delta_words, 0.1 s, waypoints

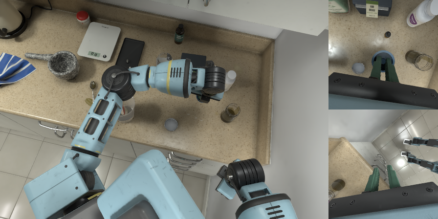R 249 777 41, 5 100 -4, -61 0 -79, 22. L 202 805 374, 6 98 19, 96 -1 -28, 11. Base. Camera 962, 5 93 36, 100 -5 0

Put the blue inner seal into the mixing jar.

R left 1 down 1 L right 108 near 62 cw 18 tipright 1 close 2 B500500500
